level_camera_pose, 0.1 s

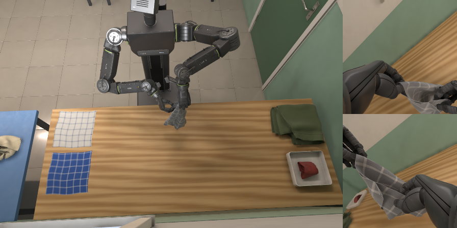R 16 1203 541, 94 32 -10, -15 15 -98, 0, tips 13 36 103, 18 47 105, 3 47 105, -10 43 102, -23 45 92. L 52 1092 504, 0 100 0, -13 0 99, 0, tips 12 -40 102, 18 -48 105, 3 -47 104, -10 -44 102, -23 -45 91. Base. Camera 2217, 0 92 38, 100 0 0
R504801385594532490485515402000t500500500i500500500m500500500r500500500l500500500 L513773376500600500487500599000t500500500i500500500m500500500r500500500l500500500 B500500500

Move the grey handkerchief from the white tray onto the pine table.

R497799382591542496490512401000t501511496i499493498m500498499 L511774375500600500494500600000t501494497i500506498m500501499
